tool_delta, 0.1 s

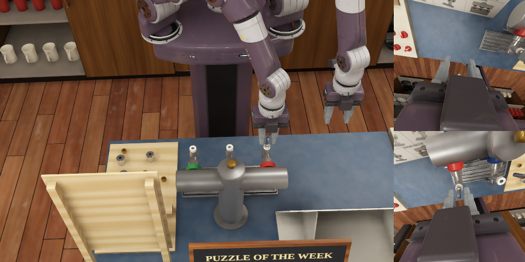R 152 1054 851, -1 100 1, -100 -1 -1, 24. L 349 1009 883, 0 100 1, -100 0 1, 44. Base. Camera 1326, -4 76 64, 100 5 0

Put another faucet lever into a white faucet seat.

R500512479500500500500 L500500500500500500500 B500500500
